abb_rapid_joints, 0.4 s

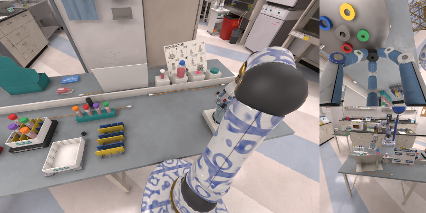R joints 46 14 0 97 7 68 -169, 384 -291 209, 8 7 -99, -52 85 2, 20, tips 0 -19 146, 17 8 146, -15 8 146. Torso joints 527. Base. Head -12 48. Camera 17 134 690, 66 -14 -74, -21 -98 0
MoveAbsJ [45.8,14.4,0.5,97.2,6.5,68.3,-169.3], vmax, fine, tool0;
g_MoveTo 20.4;
Set_thumb [0.0,-18.9,145.8];
Set_index [16.7,8.5,146.2];
Set_middle [-15.1,7.9,145.9];
Set_torso [527.1];
Set_base [0.0,0.0,0.0];
Set_head [-12.0,47.9];

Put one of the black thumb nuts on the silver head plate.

MoveAbsJ [42.1,15.1,0.3,96.2,-0.1,69.1,-163.1], vmax, fine, tool0;
g_MoveTo 23.0;
Set_thumb [0.0,-20.2,145.9];
Set_index [17.1,8.7,145.9];
Set_middle [-16.6,9.0,145.9];
Set_base [0.0,0.2,0.0];
